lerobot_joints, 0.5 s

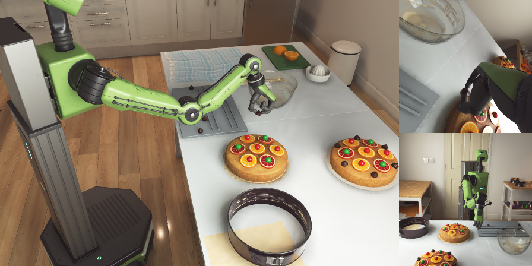R joints 58 24 66 -105 5, 621 -412 100, -33 -5 -94, 85 -46 -27, 9, tips 17 28 107, 18 60 108, 7 44 67, -10 41 59. Torso joints 537. Base. Camera -296 -1197 907, 49 63 -61, 79 -62 0
{"j1.pos": 57.5, "j2.pos": 24.1, "j3.pos": 65.5, "j4.pos": -105.3, "j5.pos": 4.8, "grip.pos": 10, "thumb_x.pos": 17.3, "thumb_y.pos": 27.6, "thumb_z.pos": 106.8, "index_x.pos": 18.0, "index_y.pos": 60.2, "index_z.pos": 108.3, "middle_x.pos": 6.6, "middle_y.pos": 43.5, "middle_z.pos": 66.5, "ring_x.pos": -9.8, "ring_y.pos": 41.5, "ring_z.pos": 59.1, "t1.pos": 537.4, "forward.pos": 0.0, "left.pos": 0.0, "turn_left.pos": 0.0}

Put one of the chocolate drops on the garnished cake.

{"j1.pos": 67.2, "j2.pos": 33.7, "j3.pos": 41.2, "j4.pos": -94.8, "j5.pos": 9.9, "grip.pos": 6, "thumb_x.pos": 17.1, "thumb_y.pos": 29.3, "thumb_z.pos": 105.4, "index_x.pos": 18.5, "index_y.pos": 56.4, "index_z.pos": 106.6, "middle_x.pos": 6.6, "middle_y.pos": 43.5, "middle_z.pos": 67.1, "ring_x.pos": -9.8, "ring_y.pos": 41.3, "ring_z.pos": 59.2, "t1.pos": 537.5, "forward.pos": 0.0, "left.pos": 0.0, "turn_left.pos": 0.0}
